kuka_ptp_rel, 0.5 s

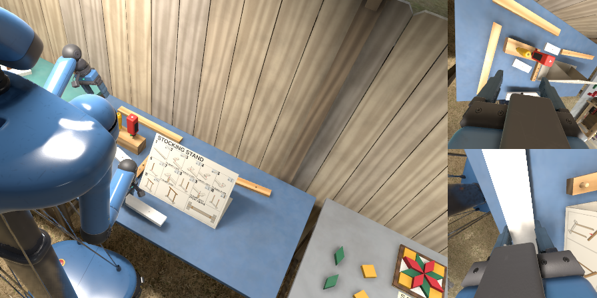R joints -5 -22 108 4 -89 -71, 277 -182 67, -6 6 -100, 97 -24 -7, 49. L joints -5 30 90 23 -112 12, 598 85 326, 7 -38 -92, -8 -93 37, 79. Torso joints 816. Base. Camera -498 -624 1544, 63 5 -77, 26 -95 15

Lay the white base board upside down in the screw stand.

R: PTP_REL {A1 -0.44, A2 10.27, A3 -1.10, A4 25.00, A5 -15.21, A6 24.02}
R: GRIP(38.6)
L: PTP_REL {A1 10.54, A2 -3.82, A3 2.85, A4 35.05, A5 -0.07, A6 -1.07}
